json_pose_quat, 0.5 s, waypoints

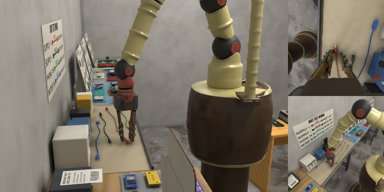R 482 245 30, -1 -1 -100, 96 29 -1, 25. Base. Camera 401 1433 538, 1 -96 -27, -100 -1 -1
{"arm": {"position": [0.482, 0.245, 0.030], "rotation": [0.001, -0.594, -0.804, 0.004], "gripper": 0.025}, "base": [0.000, 0.000, 0.000]}

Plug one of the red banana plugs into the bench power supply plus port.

{"arm": {"position": [0.482, 0.245, 0.019], "rotation": [0.001, -0.594, -0.805, 0.003]}}
